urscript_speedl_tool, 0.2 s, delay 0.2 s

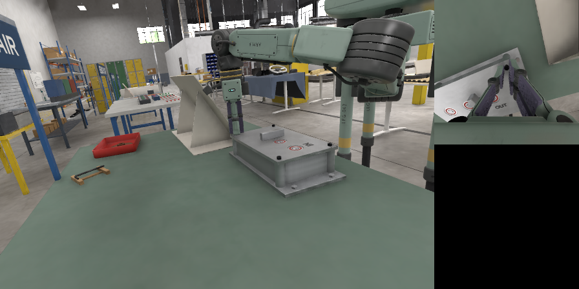R 36 185 715, 0 100 0, 8 0 100, 9. Base. Camera 1139, -4 30 95, 99 12 0

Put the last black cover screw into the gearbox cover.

speedl(in_tool([0.003, -0.014, 0.000, -0.01, 0.02, 2.24]), a=5)
rq_move(255)
set_base([0.000, 0.000, 0.00])
